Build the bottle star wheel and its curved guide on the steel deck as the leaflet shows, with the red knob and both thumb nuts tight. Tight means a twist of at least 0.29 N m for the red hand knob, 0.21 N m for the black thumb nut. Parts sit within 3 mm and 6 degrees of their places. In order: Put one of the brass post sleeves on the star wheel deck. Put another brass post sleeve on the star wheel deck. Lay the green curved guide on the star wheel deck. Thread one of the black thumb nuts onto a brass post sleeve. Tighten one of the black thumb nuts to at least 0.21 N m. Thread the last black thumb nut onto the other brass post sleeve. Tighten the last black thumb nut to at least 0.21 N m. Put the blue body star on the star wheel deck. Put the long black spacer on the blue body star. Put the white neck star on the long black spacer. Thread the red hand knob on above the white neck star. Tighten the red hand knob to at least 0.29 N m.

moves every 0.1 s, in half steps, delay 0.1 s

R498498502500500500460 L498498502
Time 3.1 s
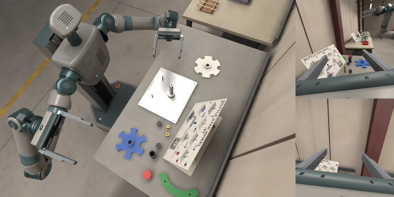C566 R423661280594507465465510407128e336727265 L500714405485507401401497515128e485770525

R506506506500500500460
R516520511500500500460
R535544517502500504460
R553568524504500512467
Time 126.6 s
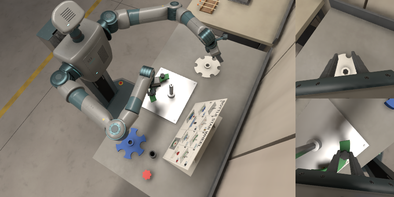C566 R472784383500600500400500496039e433725308 L590773438549587504509499400049e515730508

hold
hold
R496500498502494500500
R496498498500454500500
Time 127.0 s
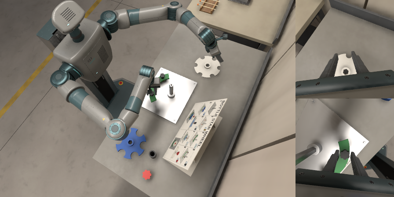C566 R472784383500600500400500502043e433726308 L590773438549587504509499400049e515730508

R498498500500410500500
R498498500500376498500
R498498500500360498500
R496498498500356498500
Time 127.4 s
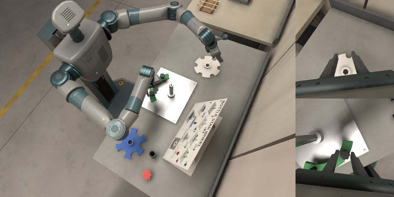C566 R472784383500600500416500446043e433725308 L590774438549587504509499400049e515730508

R498498498500354500500
R498498500500356500500
R498498500500354500500
R498498500500354498500
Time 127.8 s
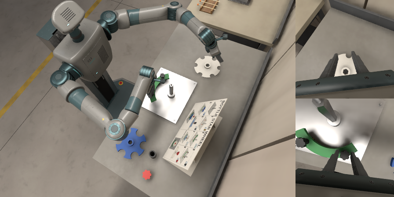C566 R472784383500600500493500400043e433725308 L590774438549587504509499400049e515730508

R496498500500354498500e500490500
R496498500500356498500
R498498500500356500500
R498498500500354500500
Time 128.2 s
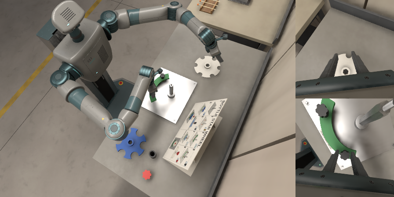C566 R472784383500600500561500421043e433723308 L590773438549587504509499400049e515730508

R498498500500354500500
R496498500500354498500
R496500500500354498500
R496500498500354498500
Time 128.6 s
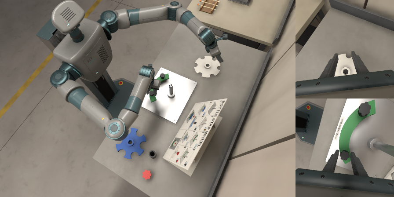C566 R472784383500600500600500491043e433723308 L590774438549587504509499400049e515730508

R498498498500354500500
R498498500498356500500
R498498500498356500500
R498498500500354500500
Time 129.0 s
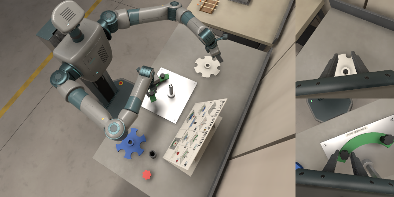C566 R472784383500600500574500567043e433722308 L590774438549587504509499400049e515730508

R498498500500360500500
R498498500500392500500
R498498500500430498476
R496498500500462498500
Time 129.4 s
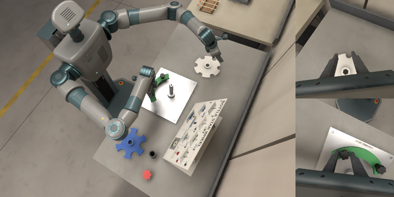C566 R472784383500600500517500599042e433722308 L590773438549587504509499400049e515730508

hold
hold
hold
R498498502500500500500
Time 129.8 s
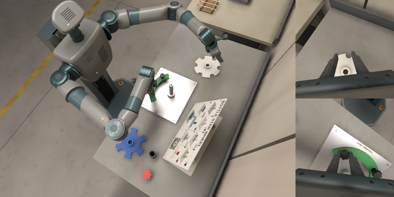C566 R472784383500600500509500600030e433722308 L590773438549587504509499400049e515730508

hold
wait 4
R496498502500544500500e502496502
R496498502500590500500
R496498502500624500500
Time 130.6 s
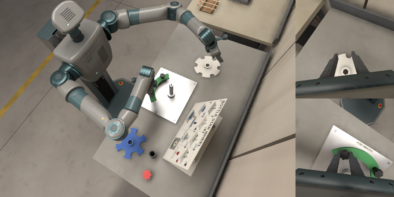C566 R472784383500600500528500596030e433721308 L590774438549587504509499400049e515730508

R496498502500638500500
R498498502502642500500
R498498502502642500500
R498498502502642500500
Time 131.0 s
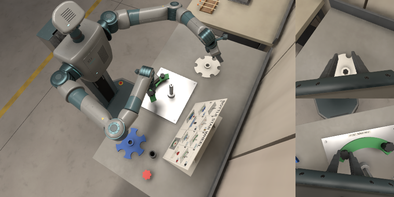C566 R472784383500600500587500549030e433722308 L590773438549587504509499400049e515730508

R498498502502642500500
R498498502502644500500
R498498502502644500500
R498498502502644500500
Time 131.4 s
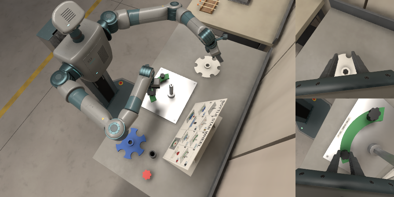C566 R472784383500600500596500472030e433723308 L590773438549587504509499400049e515730508

R498498502502642500500
R498498502502642500500
R498498502502644500500
R498498502502644500500
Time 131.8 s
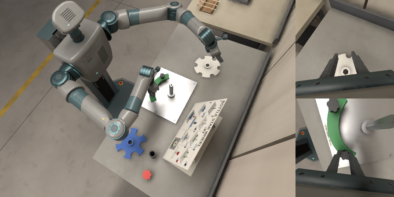C566 R472784383500600500546500411030e433724308 L590773438549587504509499400049e515730508

R498498502502644498500e496502496
R498498502502642498500
R498498502502640498500
R498498502502628498500
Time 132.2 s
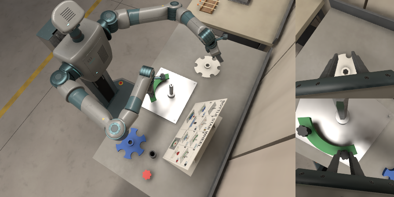C566 R472784383500600500469500405030e433724308 L590773438549587504509499400049e515730508

R498498502502614498500
R498498500502596498500
R498498500502582498500
R498498500502566498500
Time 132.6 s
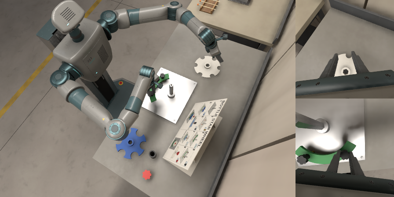C566 R472784383500600500422500438030e433725308 L590774438549587504509499400049e515730508

R498498500502554498500
R498498500500536498500
R498498500500522498500
R498498500500512498500
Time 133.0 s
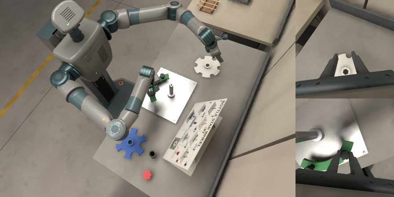C566 R472784383500600500409500458030e433725308 L590773438549587504509499400049e515730508

R498498500500510498500
hold
hold
R498498500502506498500
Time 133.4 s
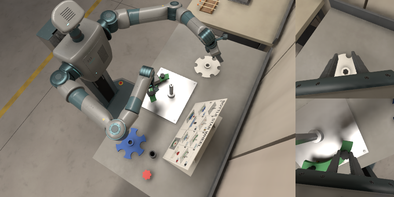C566 R472784383500600500408500460030e433726308 L590773438549587504509499400049e515730508

hold
hold
R498498500500504500500
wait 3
R498498500500504500519
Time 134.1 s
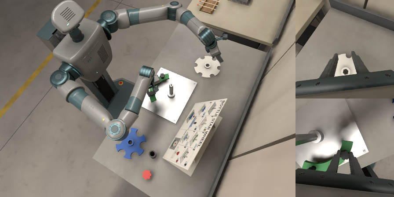C566 R472784383500600500408500461030e433726308 L590773438549587504509499400049e515730508

hold
hold
hold
hold
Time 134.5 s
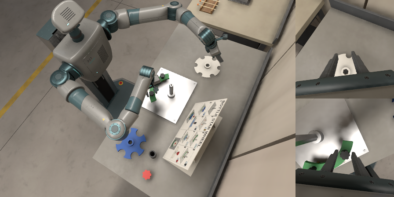C566 R472784383500600500407500463049e433726308 L590774438549587504509499400049e515730508

hold
R496480500
R496462496500498498500
R489442480498494496500
R477438457496490494520
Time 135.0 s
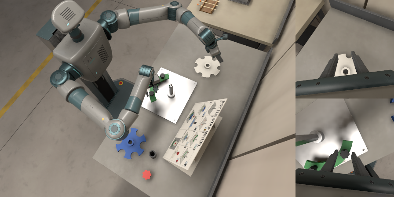C566 R472780382501600500408501462049e432723308 L590774438549587504509499400049e515730508

R462456425494486492500
R451482398492480490500
R444504380490476488500
R442514374488474486500e385506410
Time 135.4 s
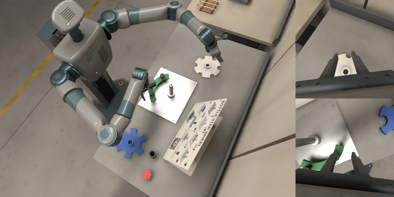C566 R464775365508600496413505451049e421719296 L590773438549587504509499400049e515730508

R440518374486472486500e379506418
R440518374484470485500e370506422
R440516374482470485500e362506430
R440516374482470485500e354508435
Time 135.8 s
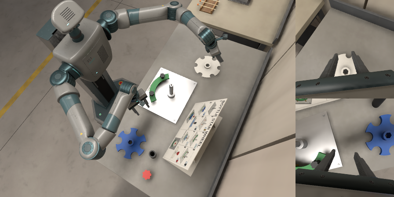C566 R456778347516598491422507438069e399721282 L590774438549587504509499400049e515730508

R442508372480470487500e346506441
R440510374480470487500e341506453
R440506374480472489500e335502461
R442506380482474489500e337500473
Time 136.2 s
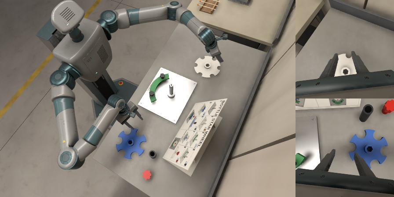C566 R447780326526595484434505425069e373721274 L590773438549587504509499400049e515730508

R448508388484478491500
R453510402486482492500
R462520423488486494500
R472526443490490496500
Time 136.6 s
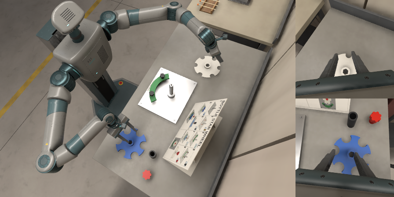C566 R439782309533592480443502418069e349722272 L590773438549587504509499400049e515730508

R481528465
R491524482496496498500
R494516494
hold
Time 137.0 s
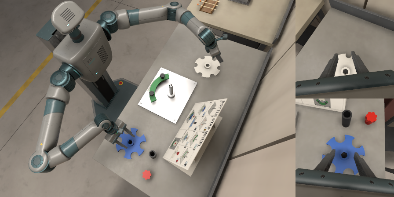C566 R437786304534591479446501416069e343724272 L590773438549587504509499400049e515730508

hold
hold
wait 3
R500498504
hold
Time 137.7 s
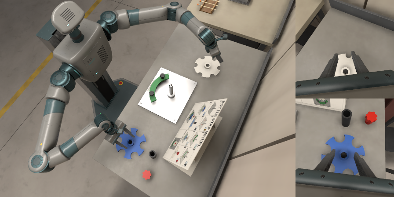C566 R437787304535591479446501416069e343724272 L590773438549587504509499400049e515730508

hold
hold
hold
R498516502498500500500
R498532502
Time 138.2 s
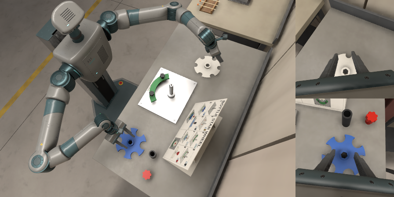C566 R437787305535591478446500416069e343724272 L590773438549587504509499400049e515730508

R498544502
R498542502
R498534502
R498524502
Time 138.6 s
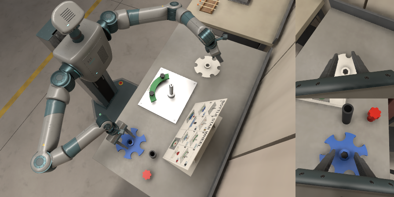C566 R437794305534591478446500416069e344727272 L590773438549587504509499400049e515730508

R498514502
hold
hold
R498498500500500500460
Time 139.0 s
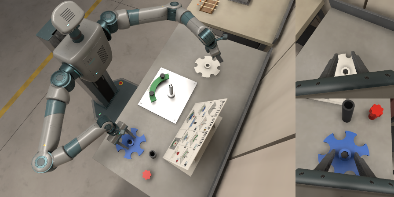C566 R437796305535591478446500416069e344728272 L590773438549587504509499400049e515730508

R498498500500500500460
R498498500500500500460
R500498502500500500490
R500498502500500500490
R500498502500500500490
hold
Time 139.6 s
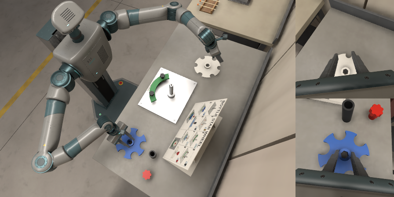C566 R437796305534591478446500416044e344728272 L590773438549587504509499400049e515730508

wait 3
R498480502e502484498
R500460504
R509434520502500498500
R521420543506500498500
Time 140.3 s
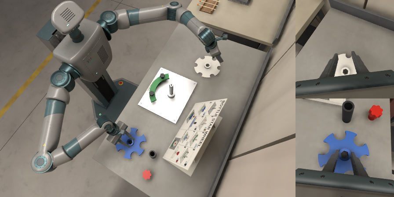C566 R437793305534591478446500416044e344725272 L590773438549587504509500400049e515730508

R538412567510500496500
R551412586512500496500
R563416596514496496500e610470502
R569420600516494497500e616466508
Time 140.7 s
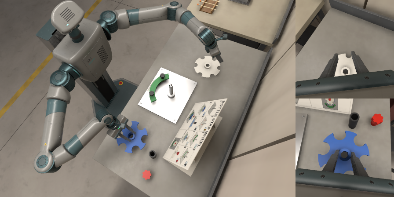C566 R444779316536592483446506416044e358721272 L590773438549587504509500400049e515730508

R575424600514490496500e616466514 Le500502496
R579426601512486494500e617468520
R583430599510480494500e615468526
R587434597506474496500
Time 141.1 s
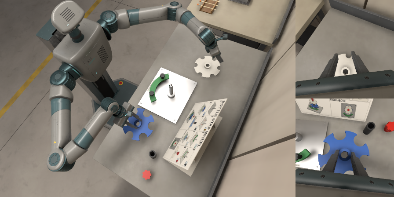C566 R456767332538592493451513414044e377715274 L590773438549587504509500400049e515730508

R589438595502470496500
R591438595500466496500
R591442595496462496500
R593444595492458496500e612462558
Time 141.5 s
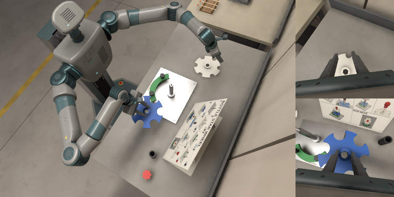C566 R471757347540592501467515407044e397710281 L590773438549587504509499400049e515731508

R593446595488456496500e612460566
R593448595486454496500
R591452597484454495500
R589454597484456495500
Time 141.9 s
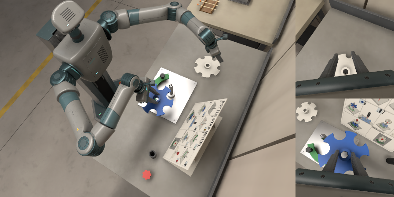C566 R487749363540591505492509401044e415703293 L590773438549587504509499400049e515730508

R585460599486462496500
R577472597488470498500
R561498582492482498500
R544524563
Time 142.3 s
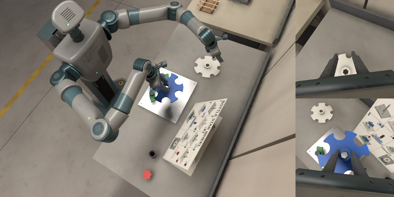C566 R501744379540592506513501401044e430699307 L590774438549587504509499400049e515730508

R525546539
R509554518
R500546504
R496534502
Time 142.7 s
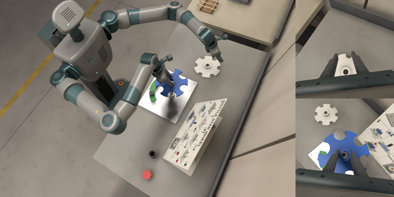C566 R506751386540591506515500401044e434704311 L590774438549587504509499400049e515730508

R496518500
hold
hold
hold
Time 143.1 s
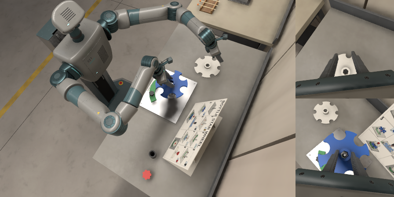C566 R506755386540591506515500401044e434705311 L590773438549587504509499400049e515730508

hold
hold
hold
R494496498
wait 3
